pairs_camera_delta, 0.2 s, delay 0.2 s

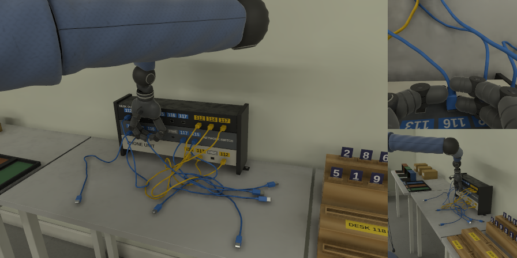R -175 36 1231, -3 83 56, -92 -24 30, 5, tips 0 -17 158, 15 5 160, -15 15 161. Base. Camera 624, -4 -92 -39

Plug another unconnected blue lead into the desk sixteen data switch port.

position x=+6 y=-6 z=+15 rotation rx=-0.2 ry=+0.3 rz=-0.2 grip=-5 thumb thumb_x=+0 thumb_y=+21 thumb_z=-13 index index_x=+0 index_y=-17 index_z=-11 middle middle_x=+0 middle_y=-20 middle_z=-12 | base forward=+0 left=+0 turn_left=+0.0
